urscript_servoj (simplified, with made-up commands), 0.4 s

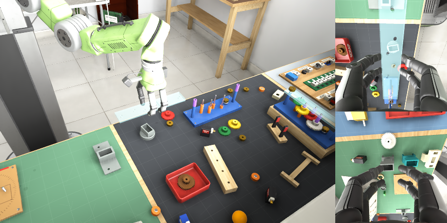R joints 20 6 43 60 67 -145 -136, 525 -315 137, 1 16 -99, -100 4 0, 32, tips 19 -24 147, 18 24 147, -18 23 146, -18 -23 146. L joints 30 -14 59 68 61 -149 30, 427 394 149, 0 0 -100, -100 1 0, 38, tips 19 27 146, 18 -27 146, -18 -27 145, -18 27 145. Torso joints 736. Base. Camera 955 122 688, -61 39 -69, 49 87 6
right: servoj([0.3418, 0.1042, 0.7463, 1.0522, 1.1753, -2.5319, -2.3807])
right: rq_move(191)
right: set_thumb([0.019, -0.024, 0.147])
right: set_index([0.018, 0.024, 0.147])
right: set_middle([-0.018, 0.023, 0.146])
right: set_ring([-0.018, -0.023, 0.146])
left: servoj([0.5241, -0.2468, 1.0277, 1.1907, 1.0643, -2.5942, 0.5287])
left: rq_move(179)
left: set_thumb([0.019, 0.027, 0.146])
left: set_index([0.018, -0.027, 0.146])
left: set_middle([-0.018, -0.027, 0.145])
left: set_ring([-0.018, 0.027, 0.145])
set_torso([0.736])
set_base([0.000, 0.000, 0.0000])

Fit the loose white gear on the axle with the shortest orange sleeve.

right: servoj([0.3392, 0.1017, 0.7490, 1.0536, 1.1749, -2.5334, -2.3774])
left: servoj([0.5272, -0.2441, 1.0261, 1.1886, 1.0656, -2.5939, 0.5259])
left: rq_move(209)
left: set_thumb([0.019, 0.004, 0.138])
left: set_index([0.018, 0.007, 0.131])
left: set_middle([-0.018, 0.007, 0.131])
left: set_ring([-0.018, -0.007, 0.130])
set_base([0.000, -0.065, -0.0002])
